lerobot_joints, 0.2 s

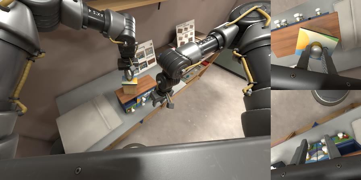R joints 105 21 -113 134 -68 -2 0, 375 -159 303, 0 0 -100, -34 94 0, 40. L joints 118 -7 -127 85 -52 32 3, 538 0 373, 0 0 -100, 0 100 0, 26. Torso joints 909. Base. Camera 122 -6 795, 59 -5 -81, -8 -100 0
{"right_j1.pos": 105.0, "right_j2.pos": 21.1, "right_j3.pos": -112.8, "right_j4.pos": 134.2, "right_j5.pos": -68.1, "right_j6.pos": -1.6, "right_j7.pos": 0.2, "right_grip.pos": 37, "left_j1.pos": 118.3, "left_j2.pos": -7.1, "left_j3.pos": -127.1, "left_j4.pos": 84.6, "left_j5.pos": -51.6, "left_j6.pos": 31.5, "left_j7.pos": 3.0, "left_grip.pos": 24, "t1.pos": 908.7, "forward.pos": 0.0, "left.pos": 0.0, "turn_left.pos": 0.0}

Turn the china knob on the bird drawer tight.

{"right_j1.pos": 105.0, "right_j2.pos": 21.1, "right_j3.pos": -112.8, "right_j4.pos": 134.0, "right_j5.pos": -68.1, "right_j6.pos": -1.5, "right_j7.pos": -0.1, "right_grip.pos": 37, "left_j1.pos": 118.4, "left_j2.pos": -7.4, "left_j3.pos": -128.2, "left_j4.pos": 84.8, "left_j5.pos": -50.2, "left_j6.pos": 31.5, "left_j7.pos": -28.3, "left_grip.pos": 0, "t1.pos": 908.5, "forward.pos": 0.0, "left.pos": 0.0, "turn_left.pos": 0.0}
